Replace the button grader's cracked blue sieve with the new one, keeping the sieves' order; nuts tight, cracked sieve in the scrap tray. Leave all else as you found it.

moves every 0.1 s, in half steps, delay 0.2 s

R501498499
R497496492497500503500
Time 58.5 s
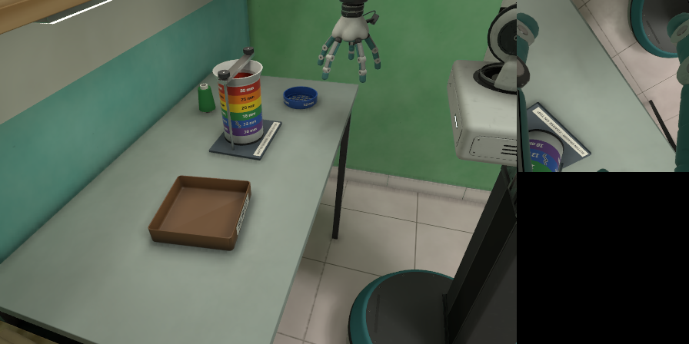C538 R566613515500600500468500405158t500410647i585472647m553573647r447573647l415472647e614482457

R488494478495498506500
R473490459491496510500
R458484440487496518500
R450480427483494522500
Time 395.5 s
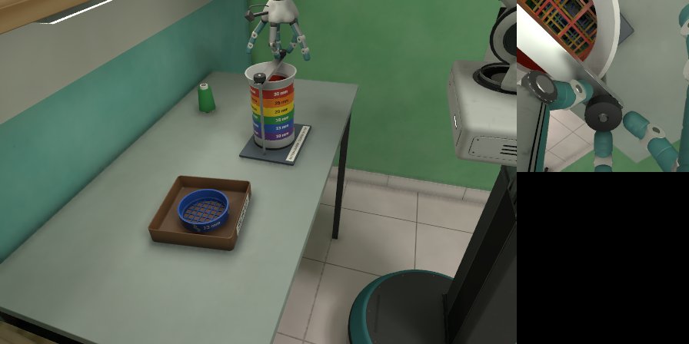C538 R517602525500600500545500589041t500471647i597468641m517523647r484523646l403469640e590497468

hold
Ri505498495l496499496
Ri503499497
hold
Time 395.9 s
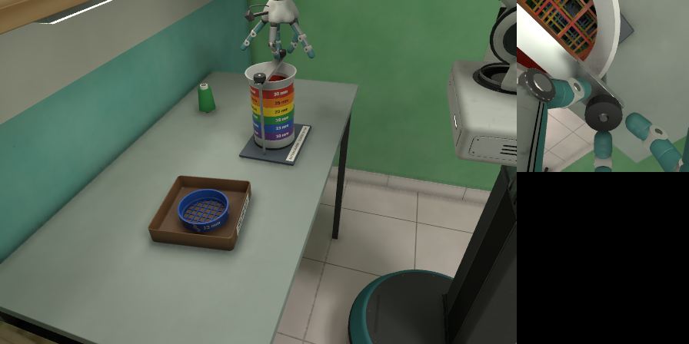C538 R517602525500600500545500589044t500470647i610464632m518525647r483524647l390464631e590497468

Rl498499499
Rl499500500
R501490499
R500478500500502500500
R500472500
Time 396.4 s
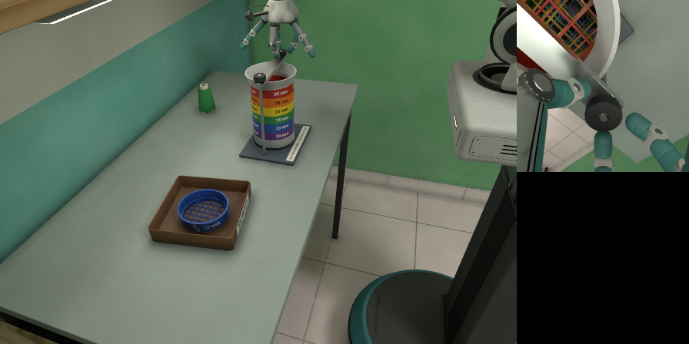C538 R517602525500600500545500589044t500470647i612463629m518525647r483524647l387463629e590497468

R503472500
R500480489500496500500
R493490475500490500500
R485498454500482500500
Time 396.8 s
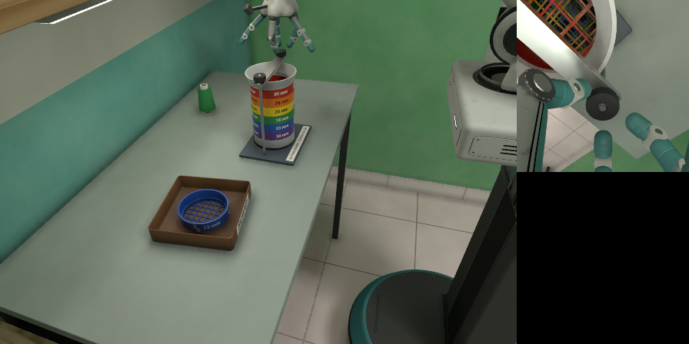C538 R516597525500600500546500589044t500470647i612463629m518525647r483524647l387464629e591496467

R479500434500474500500
R474498419500468500500
R472498412499464501500
R472498412499464501500
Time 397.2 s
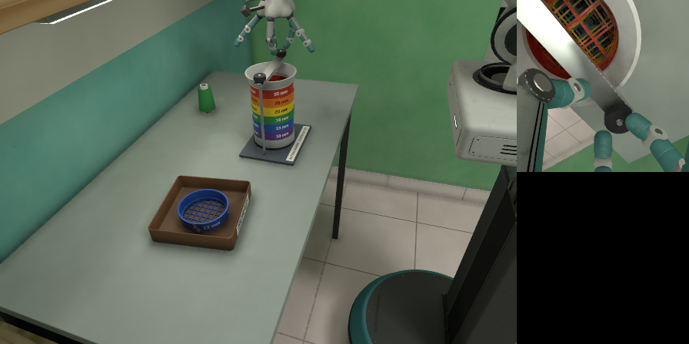C538 R513596516500600500534500594044t500470647i612463629m518525647r483524647l387464630e591494463

R471498413500464500500
R471498416500466500500
R474500419499468501500
R480500436499474501500
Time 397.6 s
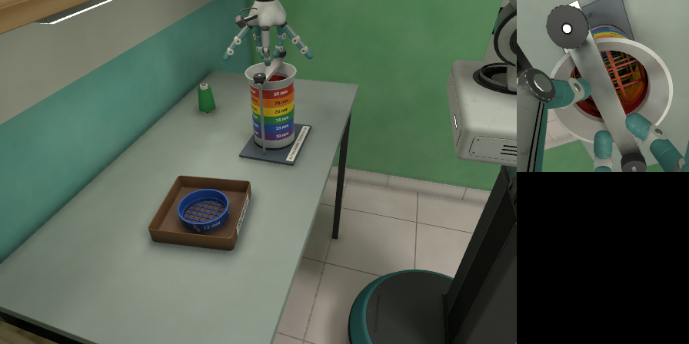C538 R505596495500600501504499600044t500470647i612463629m518525647r483524647l387464630e589492454

R487498455500480500500
R495498476
R500498492497496500500
hold
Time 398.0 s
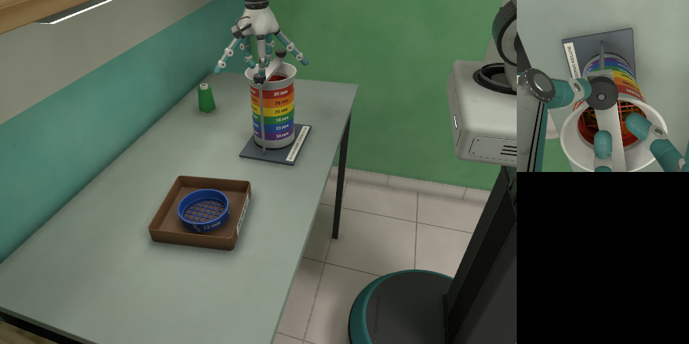C538 R500596482500600501486499599044t500470647i612463629m518525647r483524647l387464630e588492450

R503498503500500500500
R503498503
Rt500501500m499499500r500499500
R503504503t500503499m498498499r501498499
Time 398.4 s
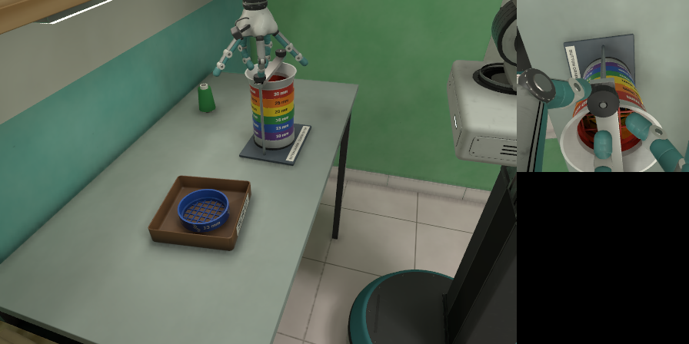C538 R500596481500600500485500599044t500470647i612463629m518525647r483524647l387464630e588492450

R503514503t500501500m499499500r500499500
R504522501
R503522503
R503514503500474500500
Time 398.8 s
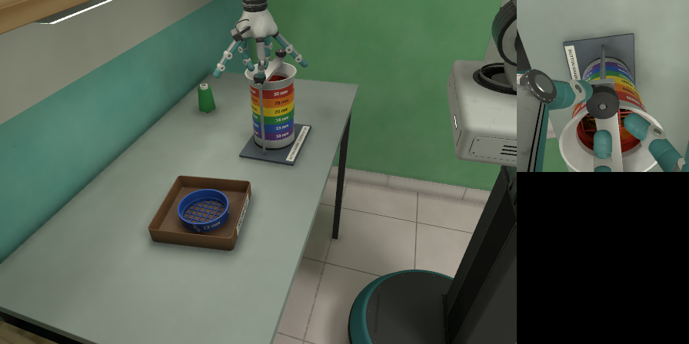C538 R500597481500600500485500599041t500472646i612463629m517523646r483523646l387464630e587492450

R504506501500434500500
R504500501499408501500
R503498500499402501500
R501498501500402500500
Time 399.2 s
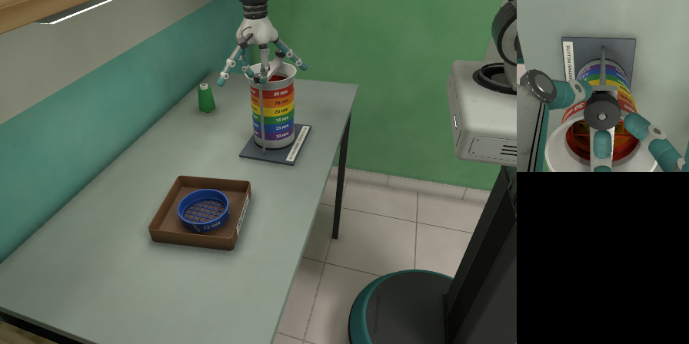C538 R500601482500600500454500589042t500471647i612463629m517524647r483523647l387464630e586493451

R501498501500400500500
R504498501500400500500
R504498501500400500500
R503498500500400500500
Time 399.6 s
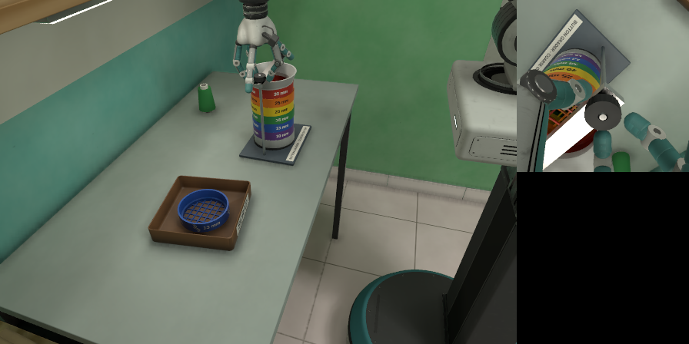C538 R500601482500600500409500542042t500471647i612463629m517524647r483523647l387464630e586493451

R501498501500402500500
R501498501500402500500
R504498501500400500500
R504498501500400500500
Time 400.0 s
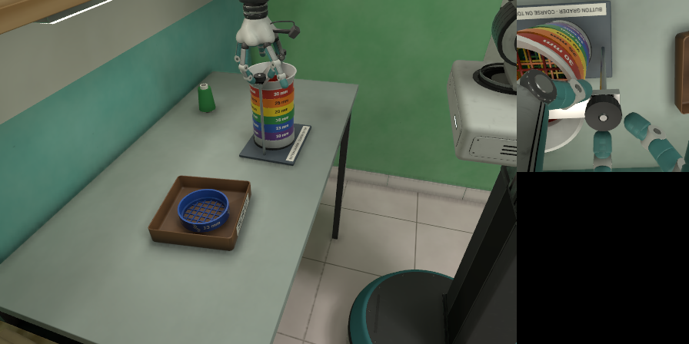C538 R500601482500600500405500469042t500471647i612463629m517524647r483523647l387464630e586493451

R504498501500402500500
R503498500500428500500
R503498500500468500500
hold
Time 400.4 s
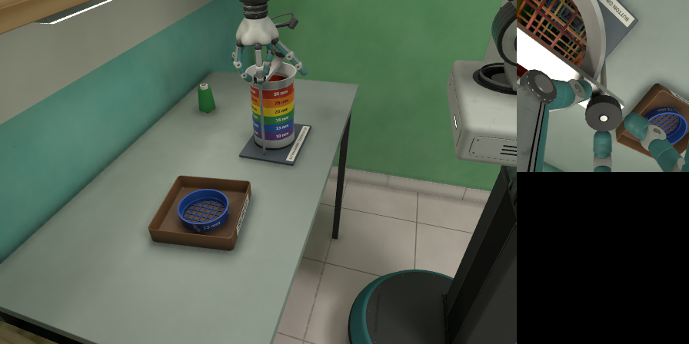C538 R500601482500600500452500412042t500471647i612463629m517524647r483523647l387464630e586493451

hold
Rt500502500m499498500r502498500
R501500501t500505500m497495500r503496500
Rt500505500r503496500
R501498501499502501500t500505500m497495500r503496500
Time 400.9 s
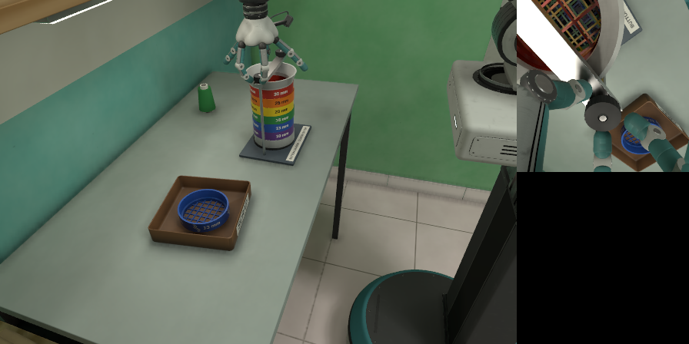C538 R500601481501600500465500407041t500471647i612463629m517523647r483523647l387464630e586493450

R504498501499506501500t500505500m497496500r503496500
R504498501500516500500t500504498i500500501m497497498r502497498
R503498503500548500500t500508495i496501503m495493495r504494496l503501502
R501500501500580500500t500509494i494502505m494492494r505493495l507502506
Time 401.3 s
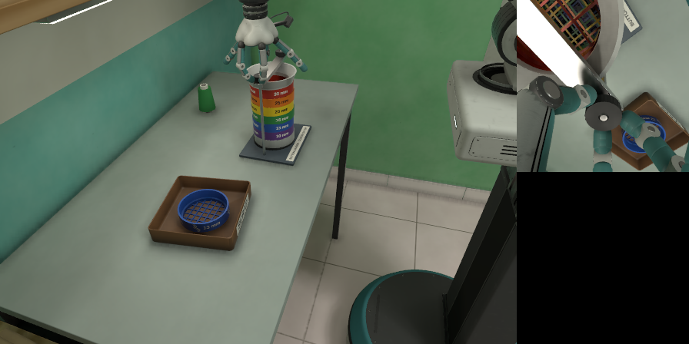C538 R500601481500600500463500407029t500478647i612463629m514519647r487518647l387464630e586493451

R504498501500596500500i492503507m492493495
R504498501500598500500t500509496i495502504r502492497l506502505
R503498500500600500500i497501502m491493496l506502505
R503498500500594500500t500510496i498501501m490493495l506502505
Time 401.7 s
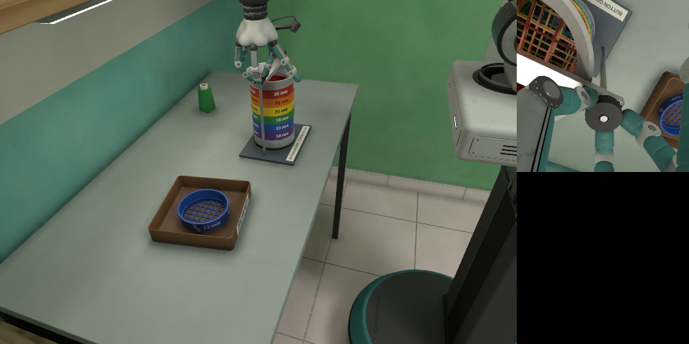C538 R500602482500600500416500445027t500479645i603466638m515517646r489518645l393466635e586493451

R503498500500558500500t500512494m489492494r503491496l506502504
R503498500500522500500t500514493m488491493r503489495l503501502
Rt500514492i503499498r504488494l502500501
Rr503488494l503501502
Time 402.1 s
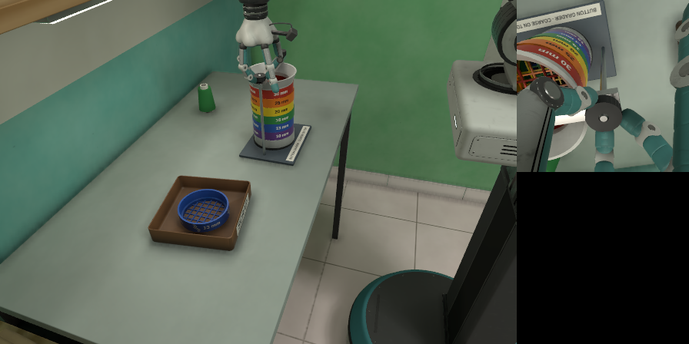C538 R500601482500600500400500495027t500479646i597469642m515517646r489518646l399468640e586493451

R503498500500504500500
R503498500500530500500
R503498500500556500500m487491493
R503498500500568500500
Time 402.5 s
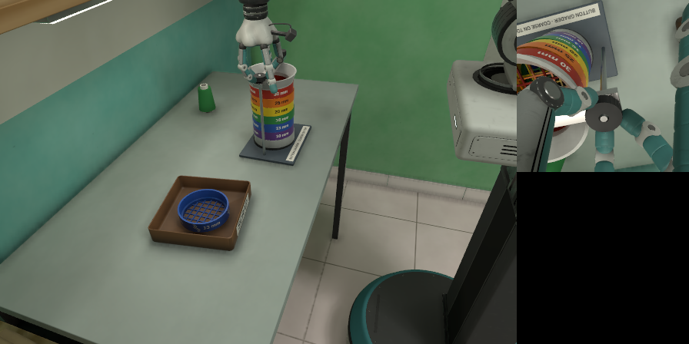C538 R500602482500600500400500497026t500479646i597469642m515517646r490517645l403469642e586493451

R503498500501566501500
R501498501501542501500
Rt501514493r501487495
hold
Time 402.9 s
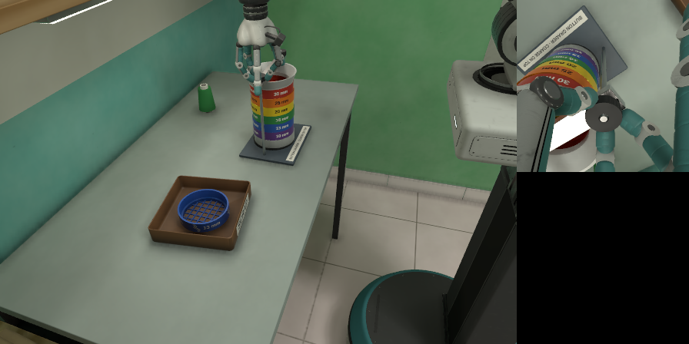C538 R500602482500600500409500541026t500479646i597468642m515516646r490518645l404469642e586493450

hold
Rt501511495m492494496r503491496
Rt500504499i501500500m497498499r500496499
Rt500500499m500501500r500501500
Rt500500499m500501500
Rt500500499r499501499
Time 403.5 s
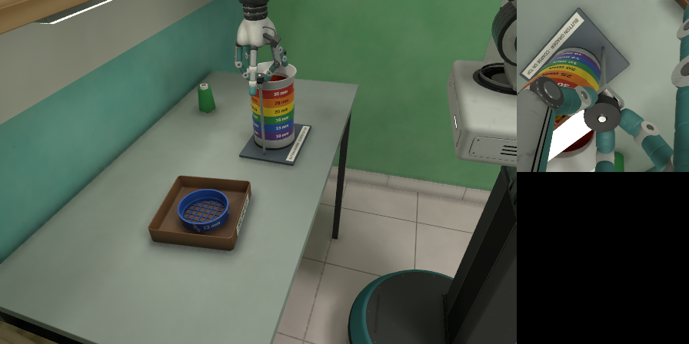C538 R500601481500600501411500546026t500478646i598468642m514516646r490518646l404469642e586493450

Rt500500499i499500501m500501500r499501500
Rt500497500i500500501m502503500r497502500l499500499
Rt500493500i505498496m504507499r495504500l494498496
Rt500493501i510497492m503506500r495504501l490497493
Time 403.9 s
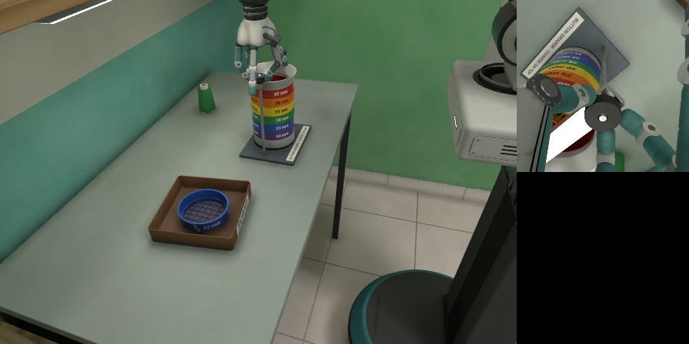C538 R500602482500600501412500547030t500476646i598468642m515517647r489520646l404469642e586493450

Rt500497500i509497493r496503501l489496492
Rm500502501r497502501l491497493
Ri511496490l493498494
Rm500501500l495498495
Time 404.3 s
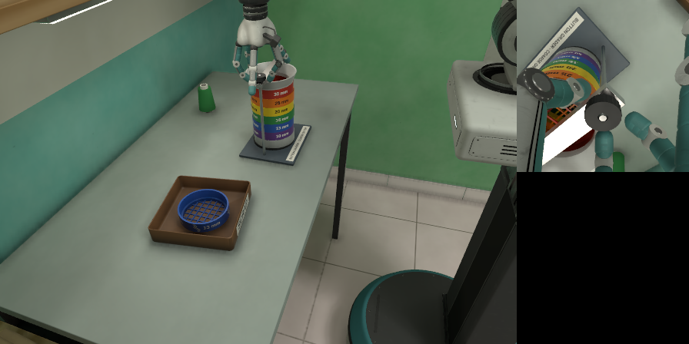C538 R500602482500600501412500547043t500470646i602467638m518523646r484524646l394466635e586493450

Rt500500501i507498494
Ri506498495l496499496
Rm498499500r501498500l497499497
Rt500504500m496496500r503496500
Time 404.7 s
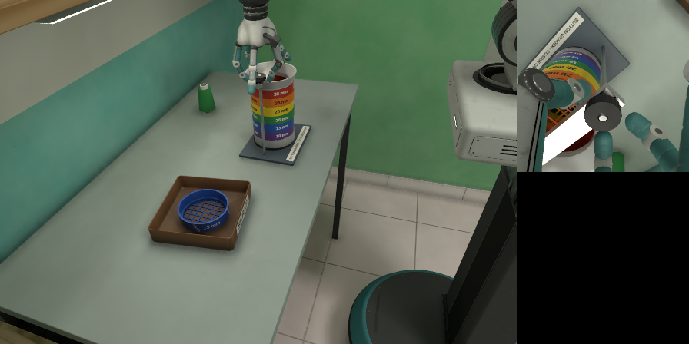C538 R500602482500600501412500547044t500470647i608465633m518524647r483524647l391464632e586493450

R504496501499502501500t500506500m495493500r505493500
Rt500506500m497496500r503496500
R503498500500502500500t500506500m497496500r503495500
R503498500500506500500t500502499m499498499r501498499
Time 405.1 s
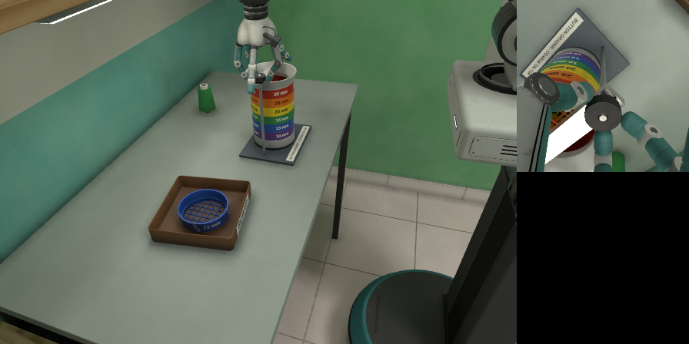C538 R500601482500600500412500548032t500475647i612463630m514519647r486519647l390464632e586493451

R503498500500514500500t500507496i499500501m496494497r504494497l499499499
R503498500500548500500t500512493i496501504m493491494r507490494l501500501
R503498500500576500500t500515492i494502505m491489493r509488493l504502504
R504498501500556500500i493502506r507487493l507502505
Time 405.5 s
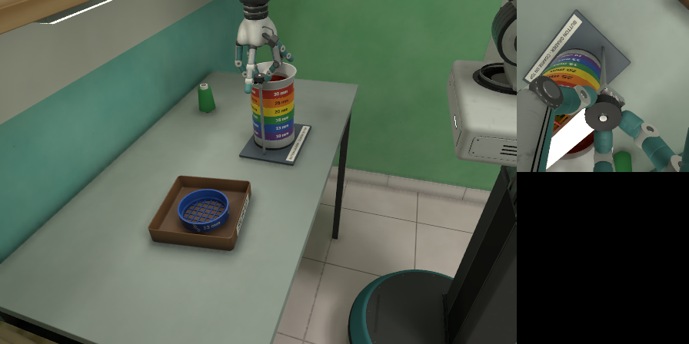C538 R500601481500600500422500562026t500479645i611464630m513516646r488518646l390464632e586493450

R504498501500522500500i494502505m488492494r504486493l507502506
Ri494502505m486494494r502486494l506502505
Ri494502505m485494493l506502504
Rt500509495i497501502m489495495r503490495l504501502
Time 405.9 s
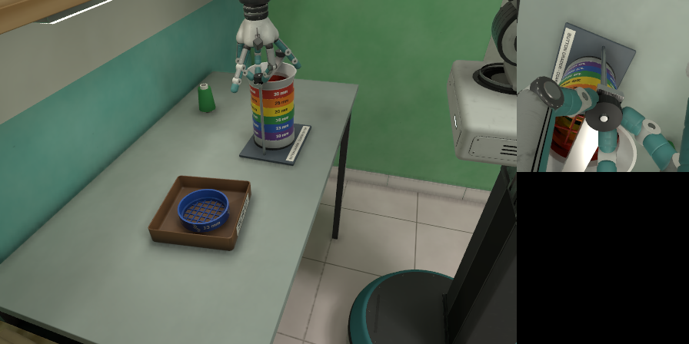C538 R500602482500600500440500580025t500480645i605466636m516514646r492519646l397466637e586493450

Rt500503499i501500499m496498499r500496499l497499498
Rt500499500i504499497m501500500r500501500l497499498
Rm500501500
R501498501m500501500r499500500l496499497
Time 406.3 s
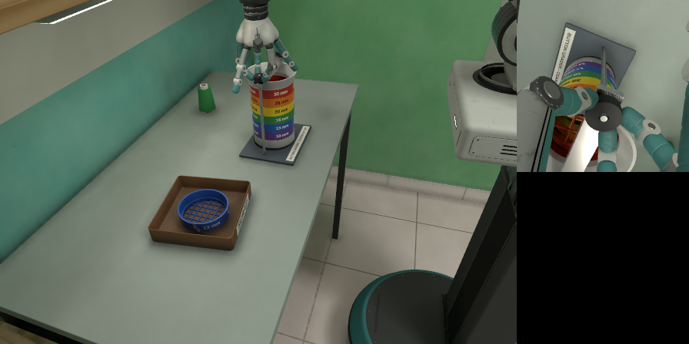C538 R500601482500600500440500580026t500479646i601467639m516514646r492519646l402468641e586493450

Rt500499500m500501500r499500500
Rt500497500m501503500r498502500
Rt500493500i503499497m503507500r494505500l495498496
R503498500t500493500i506498495m501507500r493504500l493498494
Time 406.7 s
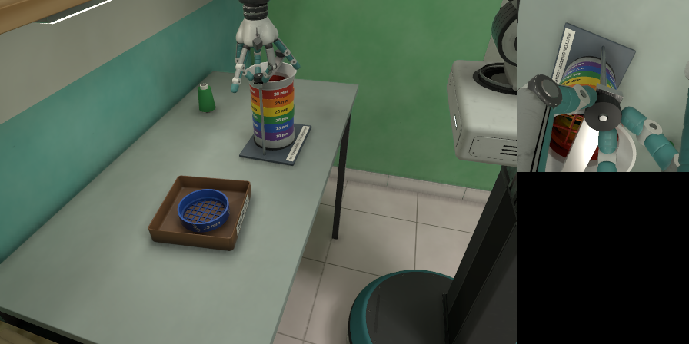C538 R500601482500600500440500580030t500477646i604466637m517516646r491521646l397467638e586493450

Ri507498494m500506500l493498494
Rt500498501r496501501l494498495
Ri503499497r498500500l496499496
Ri502499498
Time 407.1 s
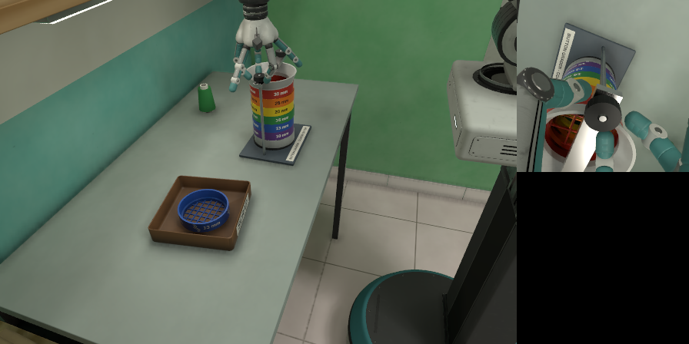C538 R500601481500600500440500580043t500470646i610464631m518523646r484525646l390464632e586493450

Rl499500499
Rm500501500l496499496
R504496501t500498500m501502500r498502500l496499496
R504486501t500495500m503505500r496505500l496499496
R503476503t500492500m505507500r494507500
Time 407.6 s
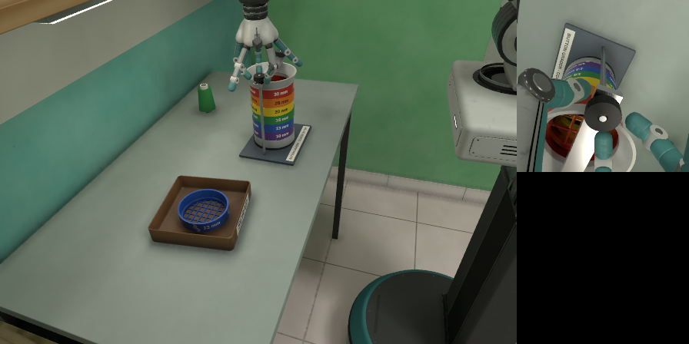C538 R500601481500600500440500580044t500470647i612463629m518524646r483524646l390465632e586493450

R501472501t500490500m506509500r494508500
R503474503499498501500t500489500m507510500r493509500l496498496
R509484514499490501500t500489500m507510500r493509500
R514494529500480500500t500489500m507510500r493510500l497499497
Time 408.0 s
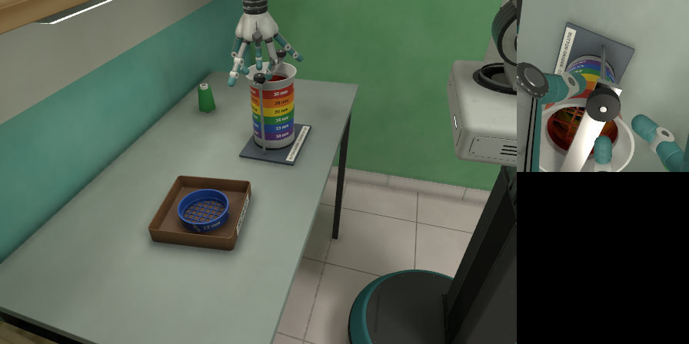C538 R500597481500600500440500580063t500460647i612463629m523532646r477532646l389465631e588492450

R517500540500472500500t500489500m507509500r493510500l500500499
R519500544500468500500t500489500m507509500r493510500
R520498546500466500500t500489500m507510500r493510500l499499499
R520498546500466500500t500489500m507510500r493509500l498499498
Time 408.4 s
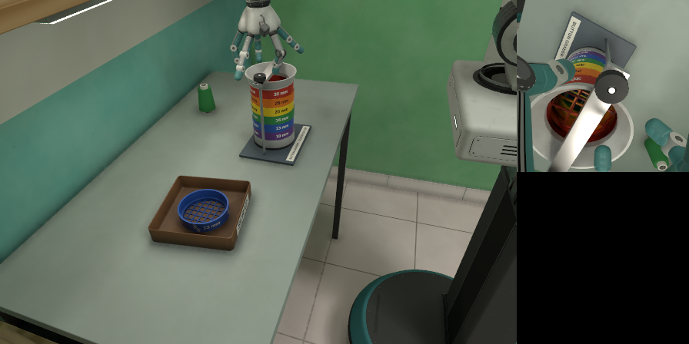C538 R503596488500600500427500569092t500446647i612463629m532543646r468544646l389464631e589492453

R522498547500466500500t500489500m507510500r493509500l496499496
R520500546500466500500t500489500m506509500r493509500l498500498
R517500540500472500500t500489500m506509500r493509500l499500499
R514498532500478500500t500489500m506509500r493509500
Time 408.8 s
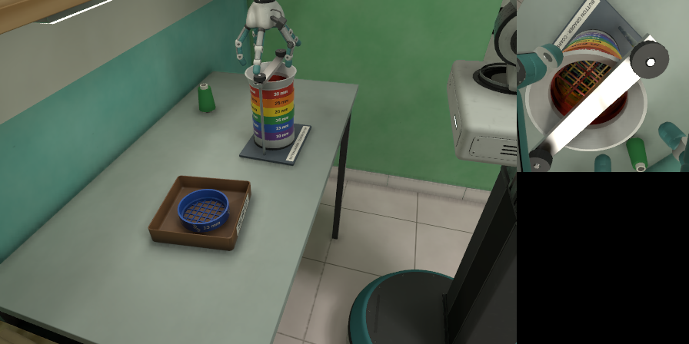C538 R506596497500600500414500550117t500433647i612463629m539554647r461553647l388463630e590492455

R509498517503488500500t500489500m507509500r494509500
Rt500491500m507509500r494509500
R503498497500500500500t500493500m506508500r495508500
Rt500494500
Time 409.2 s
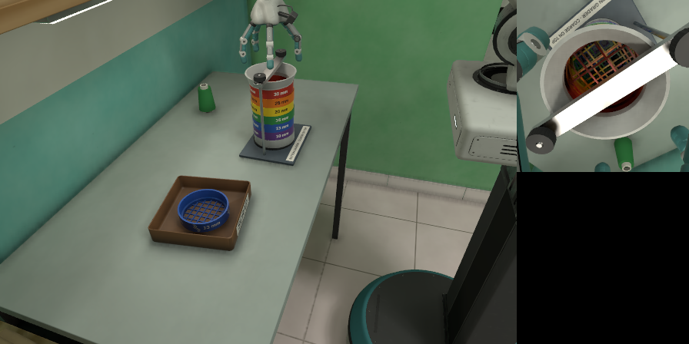C538 R509596504500600500406500535149t500417647i612463629m549567647r451566647l387463629e591492458

hold
hold
hold
hold
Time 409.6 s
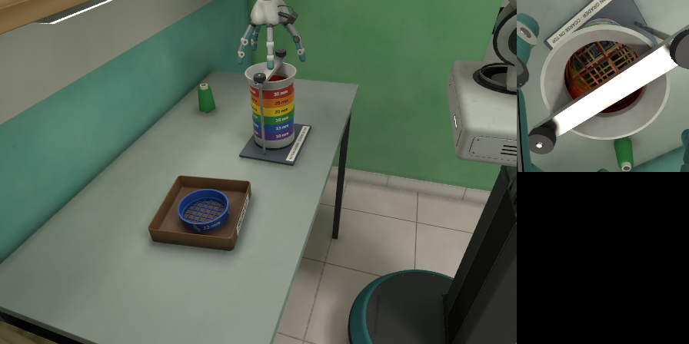C538 R509596503500600500406500535158t500410647i612463629m553573647r447573647l387463629e591492458

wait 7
R501510501501500501500
R500524503502500504500
R499534501502500504500
R499538501502500504500
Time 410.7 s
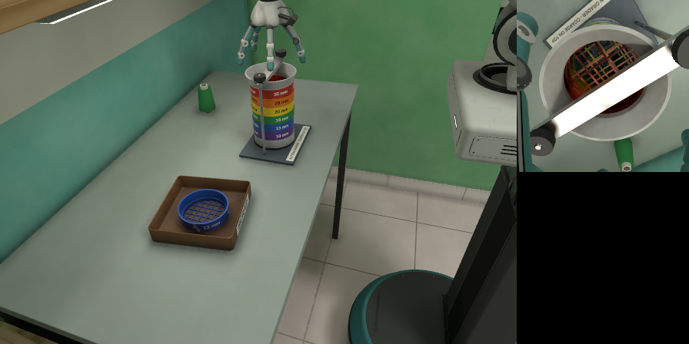C538 R508599503499600501406499535158t500409647i612463629m553573647r447573647l387463629e590493458

R501538501502500504500
R503534500
R503526500
R503522500
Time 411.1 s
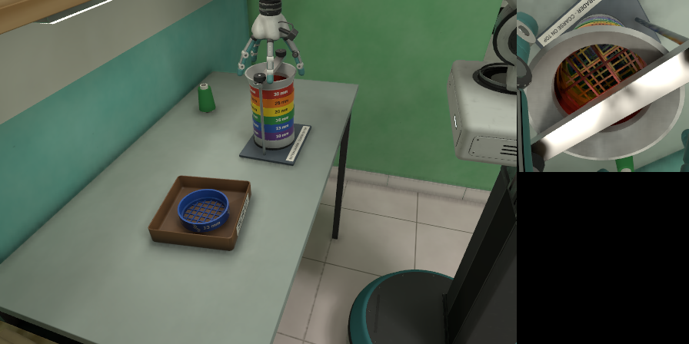C538 R508607504496600502407496535158t500409647i612463629m553573647r447573647l387463629e588495459

R503512500
hold
hold
Rt500502500m499498500r501499500
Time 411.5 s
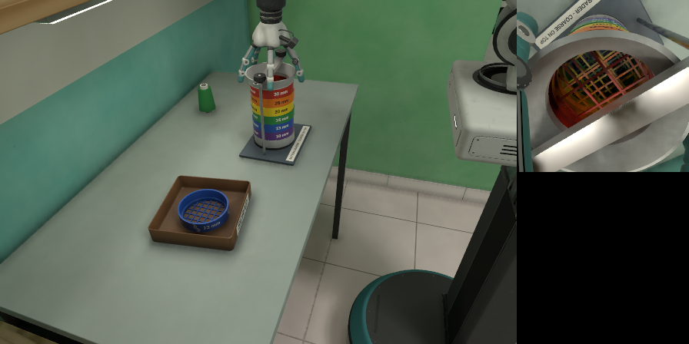C538 R508610503496600502407496535158t500410647i612463629m553573647r447573647l387463629e587496460

Rt500506500m496495500r503496500
Rt500509500m495493500r505493500
Rt500510500m494492500r506492500
Rt500509499m494492499r506492499
Rt500507500m499499500r506492500
Rt500503501m498497501r502497501
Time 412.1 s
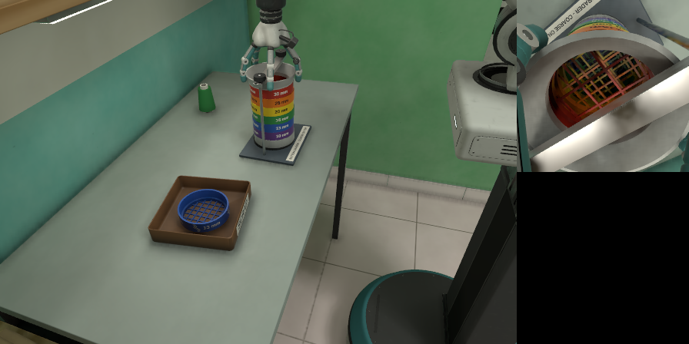C538 R508610503496600502407496535143t500421647i612463629m547565647r453565647l387463629e587495460

Rt500510503i496501504m491488503r507490503l505501504
Rt500523503i494502505m484478503r514480503l506502505
Rt500528502i494502505m482476502r517476502l506502505
Rt500528502i494502505m483477502r516477502l506502505
